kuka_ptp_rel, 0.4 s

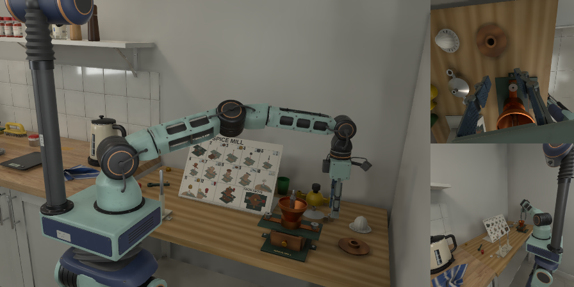R joints 41 71 -55 40 54 83 5, 421 -578 158, 5 -2 -100, -98 -21 -5, 57. Torso joints 440. Base. Camera -745 -656 706, 87 39 -29, 42 -91 3

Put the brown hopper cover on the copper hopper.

PTP_REL {A1 2.52, A2 7.29, A3 3.32, A4 -3.24, A5 3.58, A6 -18.99, A7 -20.93}
GRIP(60.4)
